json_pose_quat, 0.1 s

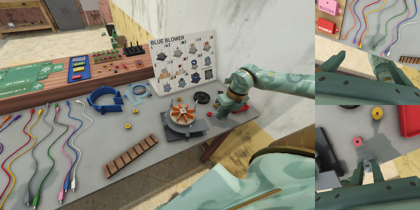R 296 -490 70, 0 0 -100, -34 -94 0, 22. L 448 347 293, 0 0 -100, 0 -100 0, 110. Base. Head -31 47. Camera 145 -41 524, 58 -35 -73, -51 -86 0
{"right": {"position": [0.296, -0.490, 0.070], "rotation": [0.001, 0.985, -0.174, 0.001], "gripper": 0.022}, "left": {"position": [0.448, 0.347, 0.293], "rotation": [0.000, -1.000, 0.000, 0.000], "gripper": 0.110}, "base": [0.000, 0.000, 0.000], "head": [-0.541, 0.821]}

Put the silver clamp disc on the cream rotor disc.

{"right": {"position": [0.309, -0.438, 0.108], "rotation": [0.000, 0.985, -0.174, -0.001], "gripper": 0.000}, "left": {"position": [0.448, 0.347, 0.292]}, "head": [-0.539, 0.821]}
